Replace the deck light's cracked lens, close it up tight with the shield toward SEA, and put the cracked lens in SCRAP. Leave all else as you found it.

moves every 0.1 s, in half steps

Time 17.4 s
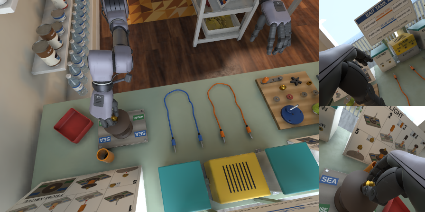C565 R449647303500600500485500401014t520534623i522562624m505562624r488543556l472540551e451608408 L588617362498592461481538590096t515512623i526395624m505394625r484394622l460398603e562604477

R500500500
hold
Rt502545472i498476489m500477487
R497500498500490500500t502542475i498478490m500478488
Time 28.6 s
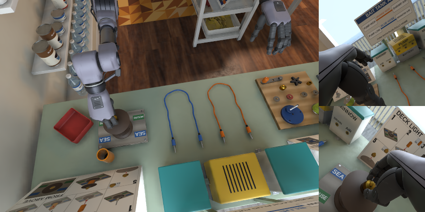C565 R449647304499600500531500405018t516531624i522564625m505563625r488542556l473539552e441607407 L589617362498592461481538590096t515512623i526395624m505394625r484394622l460398603e563604477

R500500500502386497500
R500500500502386497500
R499500502502388497500t499511497r500501500l500501499
R499500502501388498500
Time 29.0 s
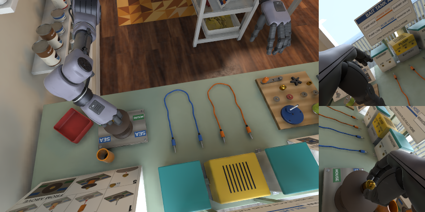C565 R449647304499600500591501459018t515531624i522564625m505563625r488543556l472540551e427600394 L588617362498592460481538590096t515512623i526395624m505394625r484394622l460398603e562604477

R498500499501388498500
R498500499502386497500
R498500499503388499500t500509498i500497499m500495498
R498500499502392501500t500503499i500499499m500498499
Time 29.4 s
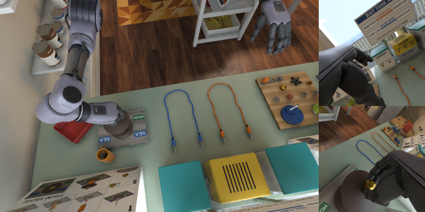C565 R449647303500600499592501540018t515531624i522564625m505564625r488543556l472540550e436589371 L589617362498592460481538590096t515512623i526395624m505394625r484394622l460398603e562604477

R500498500502394501500t500499500i500499500m500499500
R502498501503426502500i500500501m500501500
R502498501503470502500t500499500i500501500
Rt499499500m500501500
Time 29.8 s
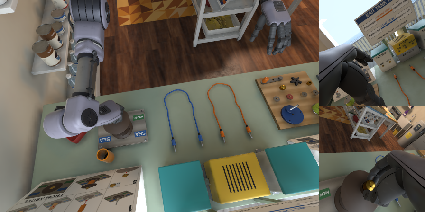C565 R449646303500600500566500575022t515529624i522565625m505565625r488543556l472540550e447576357 L588617362498592461481538590096t515512623i526395624m505394625r484394622l460398603e562604477

Rt499498500i500503500m500502500
R502498501500504500500t499497500i500502500m500503500
R500500500500536500500m500502500
R497502501500578500500t500499500
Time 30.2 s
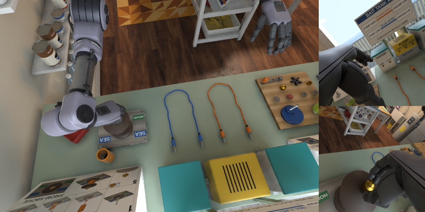C565 R449646303500600500579500561027t515526624i522567625m505568625r488543556l472540550e445579360 L589617362498592461481538590096t515512623i526395624m505394625r484394622l460398603e562604477

R498502503500602500500i500501500m500501500r500499503l500499503
R500500504500610500500r500499505l500499504
R502500504499612497500t500499500m500501500r500499505l501498505
R503500502499610497500i500501500m500501500r500499505l500499505
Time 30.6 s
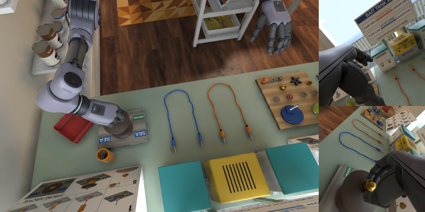C565 R449646304499600501599502485028t515525624i522568625m505569625r488542561l473538555e430594381 L589617362498592461481538590096t515512623i526395624m505394625r484394622l460398603e563604477

R503500499499614497500r500499504l500499504
R503500499497616498500r500498504l500500503
R503500499497612498500
R503500499498612499500l500500501
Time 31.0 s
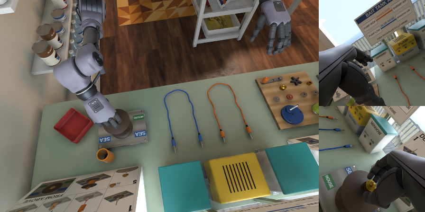C565 R449646304500600501555501416029t515525624i522569625m505569625r489540566l473538559e430603401 L588617362498592461481538590096t515512623i526395624m505394625r484394622l460398603e562604477

R501500498497614501500
R501500498497614501500
R503500499499612502500
R501500498501612503500
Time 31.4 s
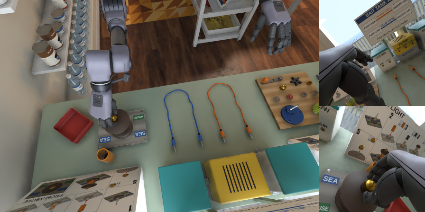C565 R449647304502600501475501403029t515525624i522569625m505569625r489540566l473538559e449608408 L589617362498592461481538590096t515512623i526395624m505394625r484394622l460398603e562604477

R502500497501612503500
R502500497500614504500
R502500497500612504500
R499500497501612503500i500501500m500499500
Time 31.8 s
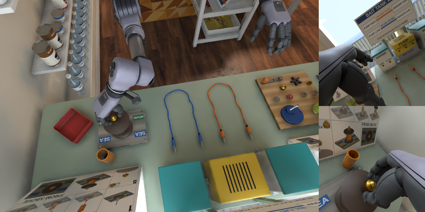C565 R449647303501600500411501454029t515525624i522569625m505569625r489540566l473538559e465604398 L589617362498592461481538590096t515512623i526395624m505394625r484394622l460398603e562604477

R499498497501612503500t500503500i500497500m500496500
R499498497501614503500i500496500m500495500
R501498498502614501500t500503500m500495500
R498496499502612501500t500503500i500496500m500498500
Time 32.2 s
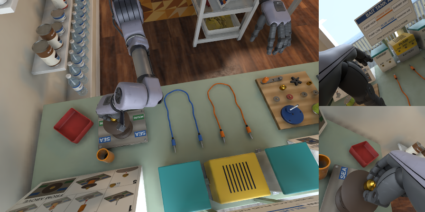C565 R449647303501600499407501536022t515528624i522566625m505565626r489540566l473538559e469594378 L589617362498592460481538590096t515512623i526395624m505394625r484394622l460398603e562604477

R497496501503580502500i500501500m500500499
R499496502t500503500
R502500501501476498500i500499500m500497499
R500500500501424498500t501508498i500495499m500494499r500501498l500500498
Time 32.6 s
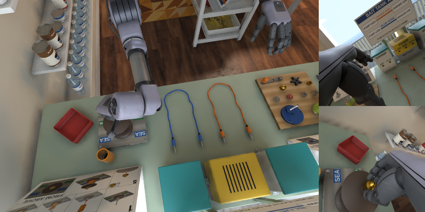C565 R449646303501600500410501543021t515529624i522566625m505565625r489540566l473538559e468588371 L589617362498592460481538590096t515512623i526395624m505394625r484394622l460398603e562604477

R501502503500394500500t502512496i499492498m500491497r500500497
R502500501499388502500r500500497l500500497
R502500501499386502500t501512496m500493498r500500497
R501500498498388499500t500512497r500500497l500500498
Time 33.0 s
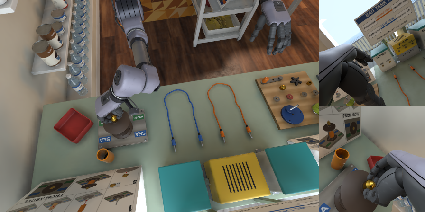C565 R449647303500600501407501463018t516531623i522564625m505562625r489540562l473538556e467601391 L589617362498592461481538590096t515512623i526395624m505394625r484394622l460398603e562604477

R500500500498388499500m500494498r500500497l500500498
R502500501497386501500r500501497l500500498
R502500501498386499500
R502500501498386499500r500501498l500501498
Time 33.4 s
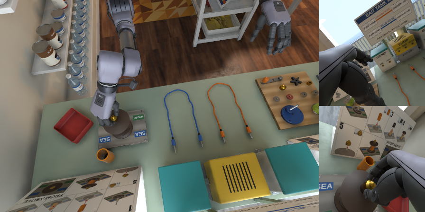C565 R449647303500600501466501406018t515531624i522564625m505562625r488541558l473538554e457607406 L588617362498592461481538590096t515512623i526395624m505394625r484394622l460398603e563604477

R500500500498388499500
R500500500499390497500r500501498l500501498
R499500502501386498500
R499500502501386498500
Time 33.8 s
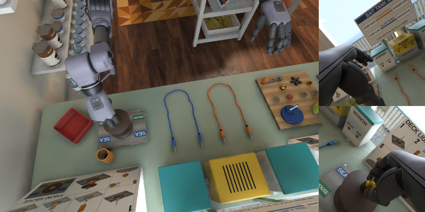C565 R449647304498600500547501412018t515531624i522564625m505562625r488542556l473539552e437606405 L588617362498592461481538590096t515512623i526395624m505394625r484394622l460398603e563604477

R500500500502390497500r500501499l500501499
R499500502502388497500
R499500502502386497500
R499500502502386497500
